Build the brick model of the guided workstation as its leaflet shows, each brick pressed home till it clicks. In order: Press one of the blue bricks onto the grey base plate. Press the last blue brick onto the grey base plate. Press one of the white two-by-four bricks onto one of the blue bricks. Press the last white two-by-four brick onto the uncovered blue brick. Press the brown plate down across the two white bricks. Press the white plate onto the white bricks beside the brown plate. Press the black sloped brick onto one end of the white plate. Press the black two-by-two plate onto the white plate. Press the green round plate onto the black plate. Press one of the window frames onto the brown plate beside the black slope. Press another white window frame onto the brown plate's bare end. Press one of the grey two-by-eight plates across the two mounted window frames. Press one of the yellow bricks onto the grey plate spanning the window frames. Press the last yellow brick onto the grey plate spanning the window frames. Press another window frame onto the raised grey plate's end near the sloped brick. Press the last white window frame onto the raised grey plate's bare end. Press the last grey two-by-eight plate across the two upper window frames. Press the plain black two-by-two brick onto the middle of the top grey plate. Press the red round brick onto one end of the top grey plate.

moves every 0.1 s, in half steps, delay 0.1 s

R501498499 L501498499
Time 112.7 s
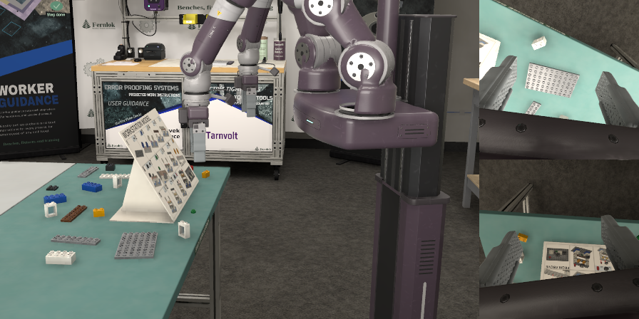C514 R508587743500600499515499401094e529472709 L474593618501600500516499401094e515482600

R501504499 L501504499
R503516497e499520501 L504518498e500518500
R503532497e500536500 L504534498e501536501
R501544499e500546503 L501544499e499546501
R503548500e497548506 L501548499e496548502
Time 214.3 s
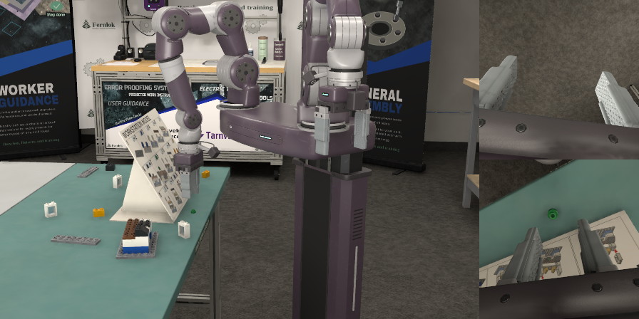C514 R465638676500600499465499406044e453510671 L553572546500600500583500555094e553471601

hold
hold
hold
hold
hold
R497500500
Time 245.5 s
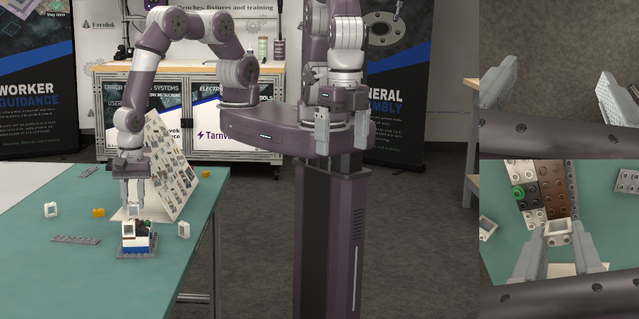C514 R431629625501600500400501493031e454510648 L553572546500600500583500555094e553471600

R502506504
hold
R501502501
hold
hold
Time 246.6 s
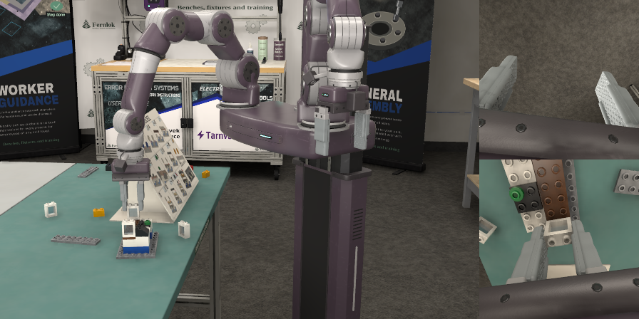C514 R431630625501600500400501493031e453511648 L553572546500600500583500555094e553471600

R501506501
R501510501
R501512501
R501512501
hold
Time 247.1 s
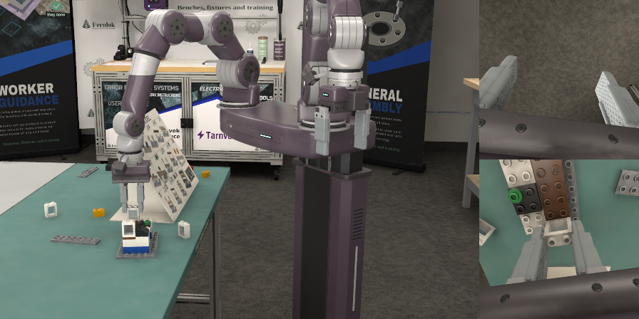C514 R431632625501600500400501493031e453512647 L553572546500600500583500555094e553471600

hold
R501506501
R501502501
hold
R501500501
hold
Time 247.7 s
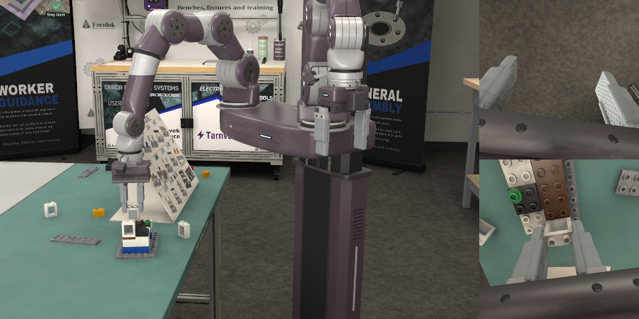C514 R431632625501600500400501493031e453512648 L553572546500600500583500555094e553471600

hold
R501500501499502499517
hold
R500500503500500500500
hold
R499484501
R493458502
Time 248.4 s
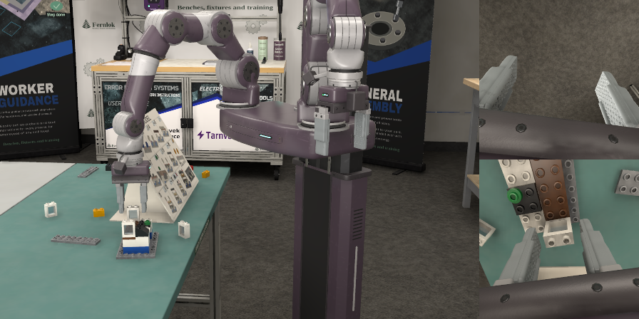C514 R431632625501600500400501493048e453512648 L553572546500600500583500555094e553471600

R467450497499482501500
R426466489499450501500
R400486485500428500500
R400496488501416501500
R407506489501412501500
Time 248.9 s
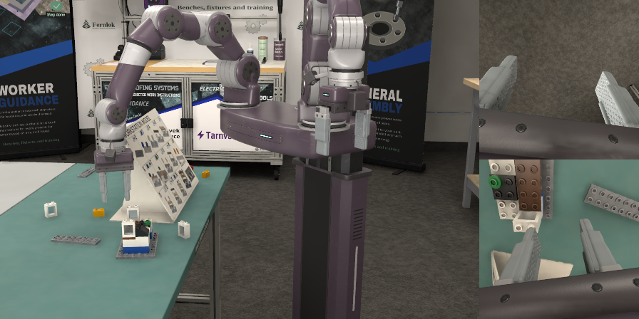C514 R417624623501600500407501463048e449511650 L553572546500600500583500555094e553471600

R416516489500414500500
R426534489499416501500
R442558493499422501500
R462566495499438501500
R483560498500460503500
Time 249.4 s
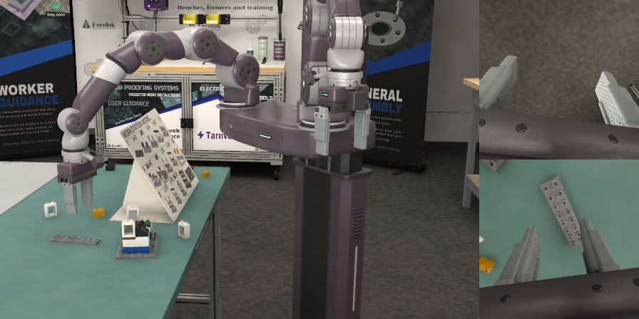C514 R396631620501600500462501408048e438528650 L553572546500600500583500555094e553471600

R496540502499480504500
R501518501
R500502500499500501500
hold
hold
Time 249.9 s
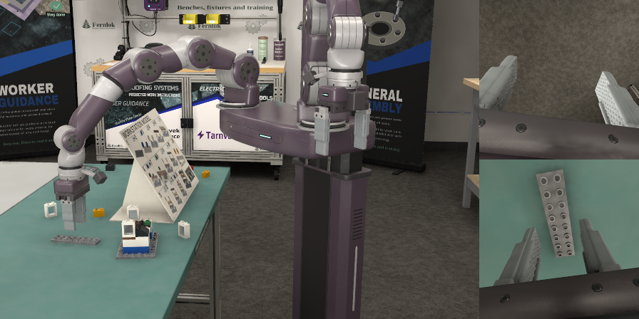C514 R393640619500600500480500402048e436537649 L553572546500600500583500555094e553471600

hold
R502524504
R500546506500502500500
R500548506
R499534501
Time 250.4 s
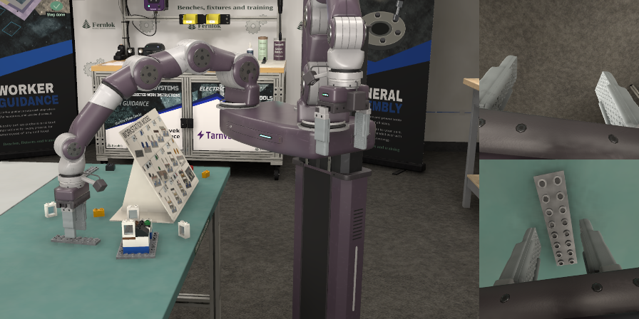C514 R393647620501600500479500402048e436542649 L553572546500600500583500555094e553471600

R501520501
R501510501
R501504501
hold
hold
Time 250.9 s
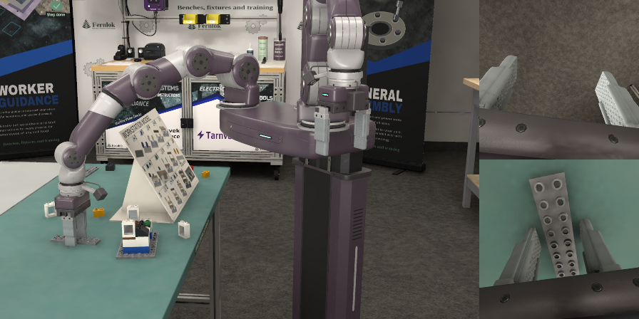C514 R393651620500600500479500402048e436547649 L553572546500600500583500555094e553471600

R501498501500500500460
R501498501500500500460
R501498501500500500460
R500498503499500501490
R501482501499502501490
R504454501500506500490
